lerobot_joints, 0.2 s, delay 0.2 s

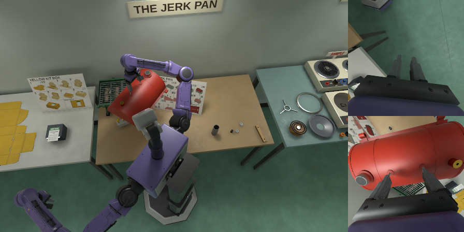R joints 141 59 63 97 -14 -133 82, 467 -316 489, 0 1 -100, -4 100 1, 83. L joints 119 85 68 94 -47 -118 50, 455 515 312, 0 0 -100, -4 100 0, 25. Torso joints 795. Base. Camera -215 249 1591, 27 -40 -88, -83 -55 0
{"right_j1.pos": 141.3, "right_j2.pos": 58.7, "right_j3.pos": 63.2, "right_j4.pos": 96.7, "right_j5.pos": -13.7, "right_j6.pos": -133.0, "right_j7.pos": 82.2, "right_grip.pos": 89, "left_j1.pos": 118.7, "left_j2.pos": 85.4, "left_j3.pos": 67.5, "left_j4.pos": 93.6, "left_j5.pos": -47.5, "left_j6.pos": -118.2, "left_j7.pos": 50.2, "left_grip.pos": 27, "t1.pos": 795.2, "forward.pos": 0.0, "left.pos": 0.0, "turn_left.pos": 0.0}

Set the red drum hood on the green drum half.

{"right_j1.pos": 142.2, "right_j2.pos": 58.2, "right_j3.pos": 63.0, "right_j4.pos": 96.5, "right_j5.pos": -12.8, "right_j6.pos": -133.8, "right_j7.pos": 82.9, "right_grip.pos": 100, "left_j1.pos": 118.8, "left_j2.pos": 85.8, "left_j3.pos": 67.5, "left_j4.pos": 93.8, "left_j5.pos": -47.6, "left_j6.pos": -118.2, "left_j7.pos": 50.0, "left_grip.pos": 27, "t1.pos": 795.8, "forward.pos": 2.8, "left.pos": 0.0, "turn_left.pos": 0.0}
